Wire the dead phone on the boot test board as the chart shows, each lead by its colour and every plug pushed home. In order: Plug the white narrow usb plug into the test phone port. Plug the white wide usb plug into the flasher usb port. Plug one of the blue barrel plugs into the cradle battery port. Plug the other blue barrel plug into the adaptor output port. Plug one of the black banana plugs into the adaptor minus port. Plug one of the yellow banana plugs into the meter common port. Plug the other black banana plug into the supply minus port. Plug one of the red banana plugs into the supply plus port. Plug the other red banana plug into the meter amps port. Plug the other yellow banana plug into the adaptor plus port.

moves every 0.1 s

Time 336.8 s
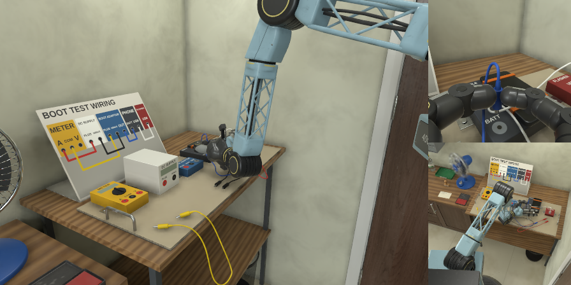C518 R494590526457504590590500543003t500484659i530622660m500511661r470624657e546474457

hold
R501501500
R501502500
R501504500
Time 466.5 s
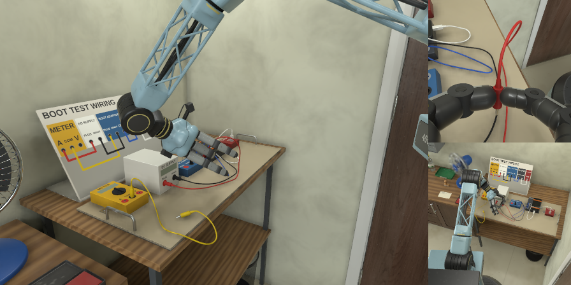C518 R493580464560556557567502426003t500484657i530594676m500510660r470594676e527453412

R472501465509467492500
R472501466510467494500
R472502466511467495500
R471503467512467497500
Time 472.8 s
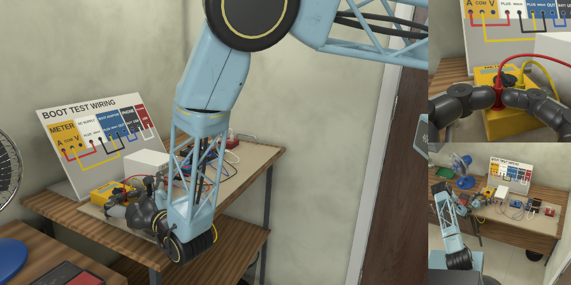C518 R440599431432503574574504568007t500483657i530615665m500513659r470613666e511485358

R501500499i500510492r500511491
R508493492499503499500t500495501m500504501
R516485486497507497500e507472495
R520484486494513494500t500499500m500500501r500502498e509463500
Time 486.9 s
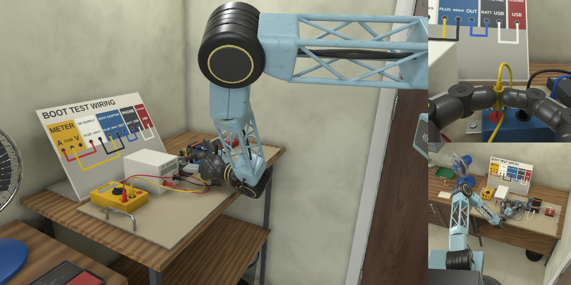C518 R476595493421498562562499579003t500485657i530609669m500511659r470609668e509499390

R500504500
R499503500500500500500
R499502500
R500503500
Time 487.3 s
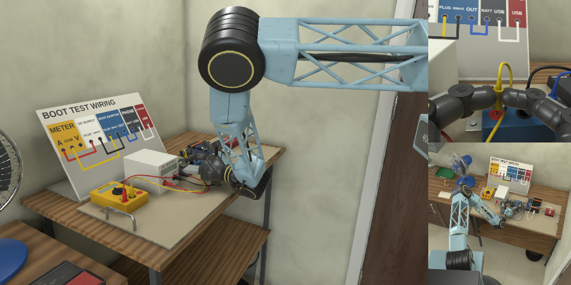C518 R476596494421498562562499579003t500485657i530609669m500511659r470609668e509501389

R500504500
hold
hold
R499503500
R499504500
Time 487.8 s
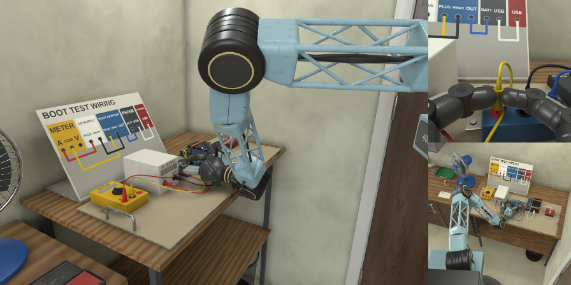C518 R476597493421498562562499579003t500485657i530609669m500511659r470609668e509502389

R499505500
R499504501499500499500
R499505501
R499505501
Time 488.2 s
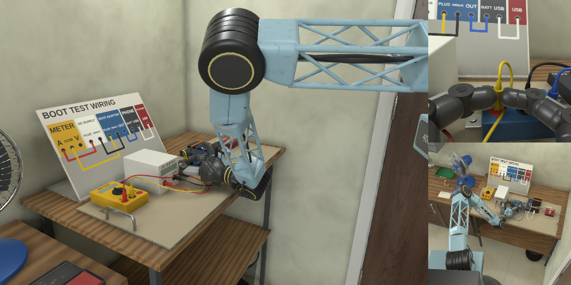C518 R476598494421499562562499579003t500485657i530609669m500511659r470609668e509502389

R499506501
R499507500
R499508500499500499500
R499508500
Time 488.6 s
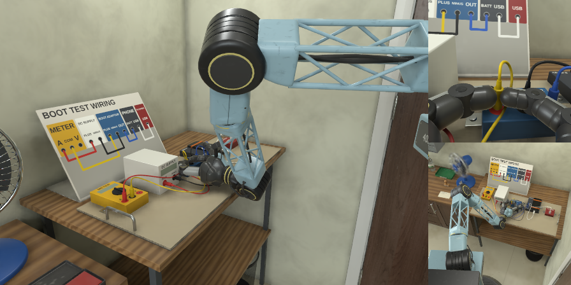C518 R476598494421500562562499579003t500485657i530609669m500511659r470609668e509502389

R499509500
R499509501
R499508500
R499508500501500501500
R499509500
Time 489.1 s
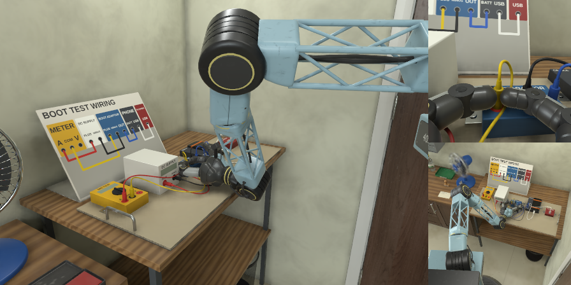C518 R476599494421501562562499579003t500485657i530609669m500511659r470609668e509502389

hold
hold
R499501501
hold
R499502500501500501500
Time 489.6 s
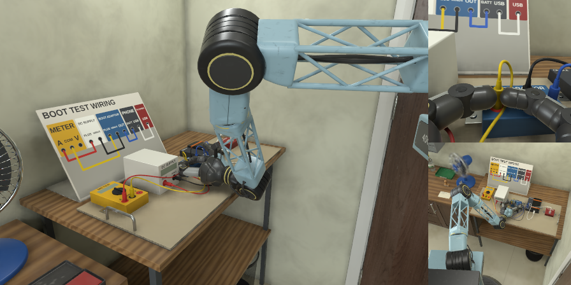C518 R476599494421502562562499579003t500485657i530609669m500511659r470609668e509502388

hold
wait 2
R499502500501500501500t500497501i500515488m500506501r500516488
Rt500494501m500509501
Rt500493501m500511501r500512491
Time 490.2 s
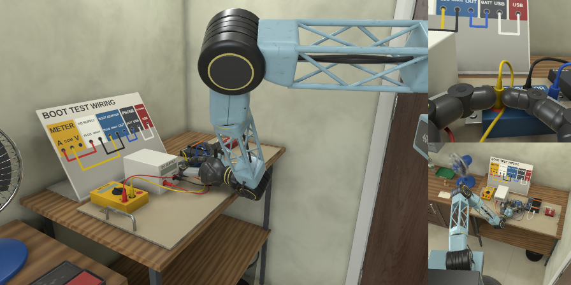C518 R476599494421501562562499579006t500484657i530619661m500514659r470620661e509502388

Rt500493501m500509501r500505496
Rt500493501m500507501r500506495
Rt500493502m500506502r500507494
Rt500493502r500508493
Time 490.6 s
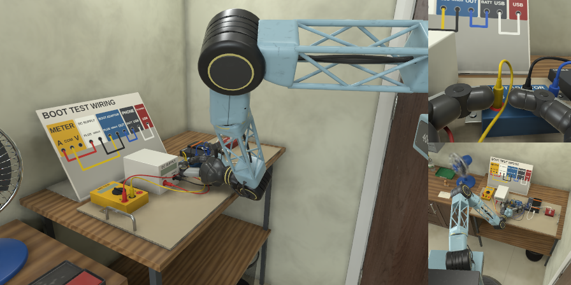C518 R476599493421502561561499579014t500482656i530624657m500520659r470620661e509502388

Rt500492503r500508492
R498501500m500503503r500509491
R499501500t500492503r500510490
R499500499r500511490
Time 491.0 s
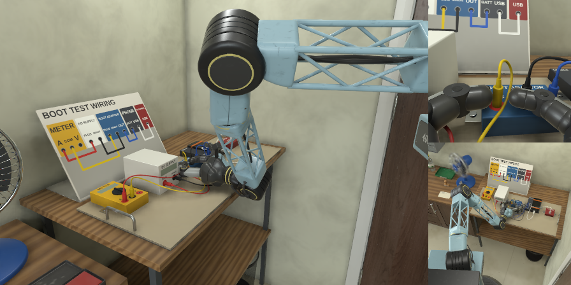C518 R477599493421502561561499579017t500480658i530624657m500520660r470620660e509502388

R500500499r500511490
R502498497m500501502r500512489
R505495494
R507491488m500498500r500509491
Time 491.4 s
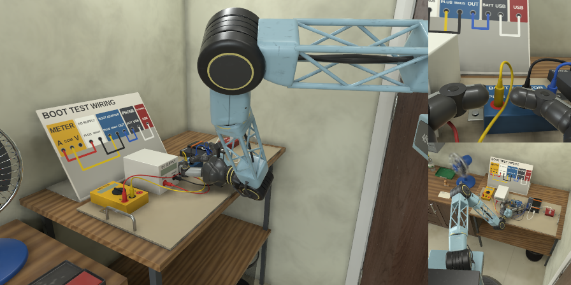C518 R478598491421501561561499579023t500475659i530624657m500521662r470631650e508502387

R508487481t500498501m500497499r500499501
R510484476t500500501r500494506
R511483474t500501500m500498499r500493507e501482484
R510484479t500504499
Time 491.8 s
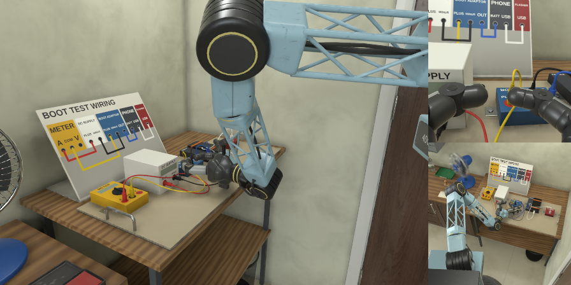C518 R482591481421501562562499579020t500475660i530624657m500519661r470627655e508495380

R508487485t500505498
R506492491
R503497496r500499501
hold
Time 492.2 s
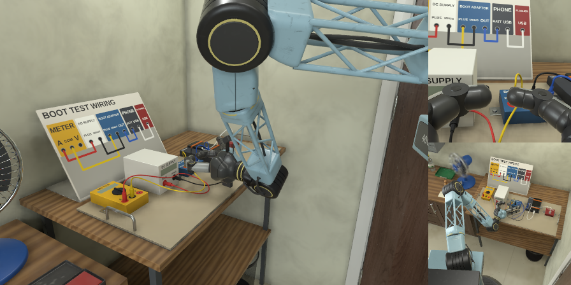C518 R484588478421501562562499579016t500479658i530624657m500518661r470625656e509491377

hold
R505488497t500496500m500504500
R510475493t500493500m500507500
R512464490t500490500m500510499e506467492
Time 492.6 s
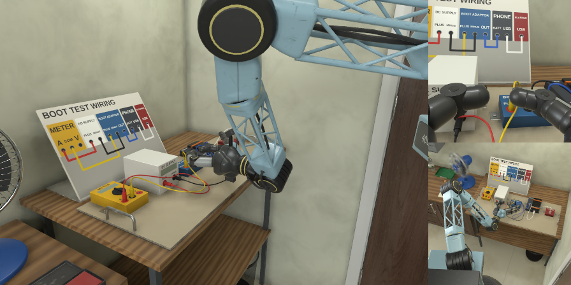C518 R487581475421501562562499579024t500475658i530624657m500523660r470625657e509487375

R513459491t500488502m500511500
R512458492t500488502m500512502
R510461493500500501500t500488508m500512508
R508465495t500491507m500510508
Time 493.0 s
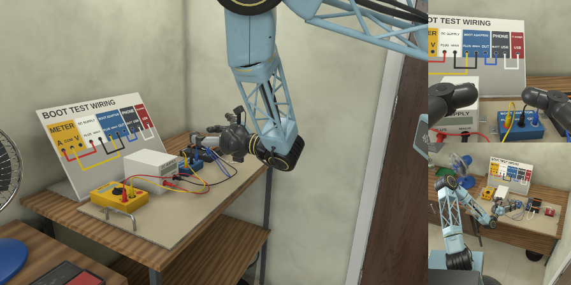C518 R492563472421501562562499579052t500462663i530624657m500537665r470625657e513470370

R507470496t500494506e510471494
R506476496e509476497
R504482498m500500501
R502490499t500498501
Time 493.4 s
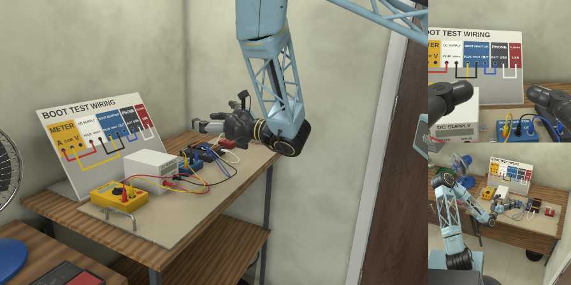C518 R494553471421500562562499579060t500457668i530624657m500541669r470625657e517459367

Rt500500499
hold
hold
hold
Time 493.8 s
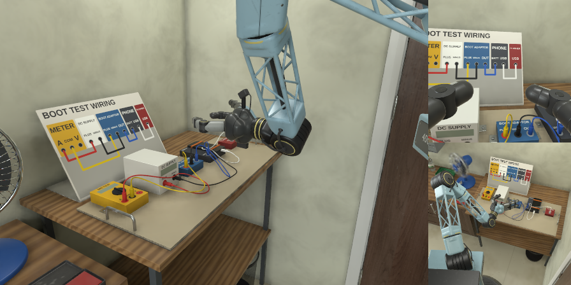C518 R494553471421500562562499579060t500457667i530624657m500541669r470625657e518459367

hold
hold
hold
hold
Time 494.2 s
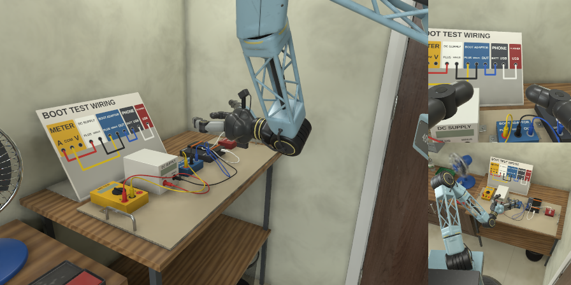C518 R494553471421500562562499579060t500458667i530624657m500541669r470625657e518459367

hold
hold
hold
hold
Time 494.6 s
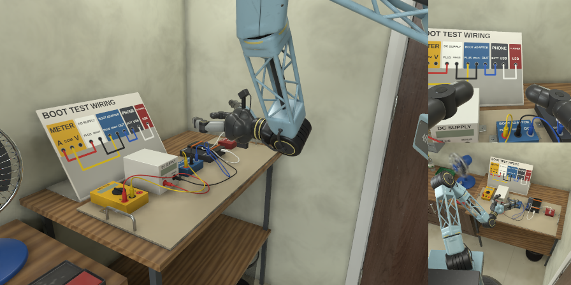C518 R494553471421500562562499579060t500458667i530624657m500541669r470625657e518459367

done
